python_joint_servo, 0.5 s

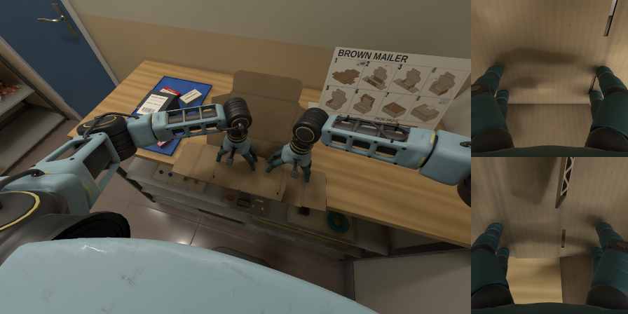R joints 85 26 -106 94 84 -72 -21, 452 -70 881, 0 0 -100, -1 100 0, 112, tips 19 -66 131, 19 66 131, -19 67 130, -19 -66 131. L joints 57 34 -74 100 -117 91 152, 447 114 874, 1 0 -100, -1 100 0, 112, tips 19 66 131, 19 -66 130, -19 -66 131, -19 66 131. Torso joints 738. Base. Head 17 57. Camera 116 19 1425, 52 16 -84, 29 -96 0
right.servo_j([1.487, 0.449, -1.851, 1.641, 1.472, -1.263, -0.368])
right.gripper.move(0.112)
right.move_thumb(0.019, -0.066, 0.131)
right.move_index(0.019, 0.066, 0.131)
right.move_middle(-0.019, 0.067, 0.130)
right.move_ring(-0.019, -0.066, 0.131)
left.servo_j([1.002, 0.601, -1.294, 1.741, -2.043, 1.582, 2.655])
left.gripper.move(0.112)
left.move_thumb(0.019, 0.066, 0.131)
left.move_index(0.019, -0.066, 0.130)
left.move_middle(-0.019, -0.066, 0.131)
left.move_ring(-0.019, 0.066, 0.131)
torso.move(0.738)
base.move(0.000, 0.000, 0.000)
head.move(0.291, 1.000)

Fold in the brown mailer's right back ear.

right.servo_j([1.502, 0.644, -1.868, 1.787, 1.444, -1.256, -0.414])
right.move_middle(-0.019, 0.067, 0.131)
left.servo_j([0.986, 0.599, -1.306, 1.722, -2.053, 1.557, 2.638])
left.gripper.move(0.100)
left.move_thumb(0.018, 0.060, 0.134)
left.move_index(0.019, -0.057, 0.134)
left.move_middle(-0.019, -0.061, 0.133)
left.move_ring(-0.019, 0.060, 0.133)
torso.move(0.737)
head.move(0.290, 1.000)
